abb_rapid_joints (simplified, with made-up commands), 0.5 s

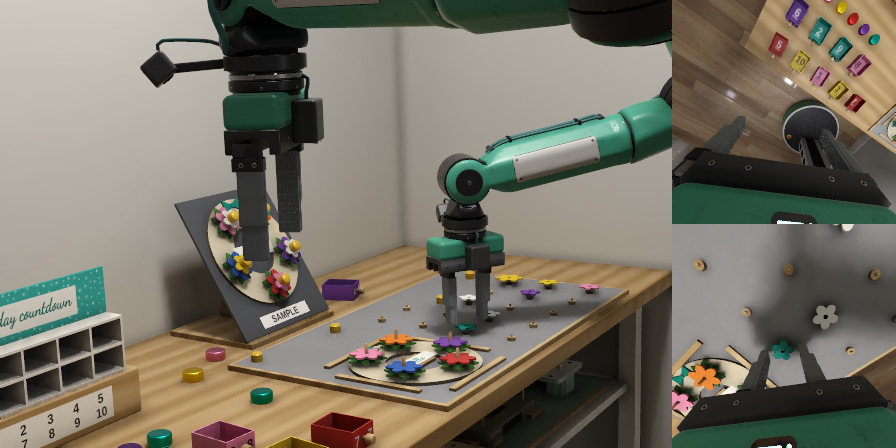R joints -13 30 -13 99 25 -79 71, 357 -354 41, 0 0 -100, -82 -58 0, 43. L joints 30 63 -44 116 64 -91 43, 467 362 310, 0 0 -100, 0 -100 0, 110. Torso joints 945. Base. Camera 236 1246 483, 19 -96 -18, -98 -19 -4
T_ROB_R: MoveAbsJ [-13.5,29.6,-12.8,99.0,25.1,-78.7,70.7], v10, fine, tool0;
T_ROB_R: g_MoveTo 43.1;
T_ROB_L: MoveAbsJ [30.1,62.9,-44.3,116.1,64.3,-90.7,42.6], v10, fine, tool0;
T_ROB_L: g_MoveTo 110.0;
Set_torso [945.3];
Set_base [0.0,0.0,0.0];

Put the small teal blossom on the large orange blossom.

T_ROB_R: MoveAbsJ [-13.2,29.1,-13.3,97.2,24.6,-77.1,70.1], v30, fine, tool0;
Set_base [0.1,0.1,0.0];
